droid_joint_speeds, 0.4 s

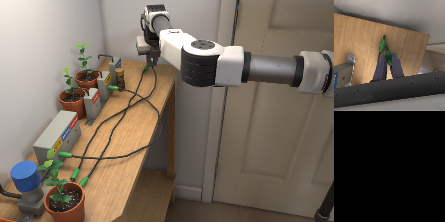R joints -8 91 94 76 90 65 -2, 807 -374 48, 16 -33 -93, -91 -41 -1, 13. Torso joints 634. Camera 563 657 626, 14 -78 -60, -98 -18 0

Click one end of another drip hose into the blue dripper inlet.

[-0.08, 0.17, 0.14, 0.22, 0.33, 0.02, -1.39, 1.00, 0.000]
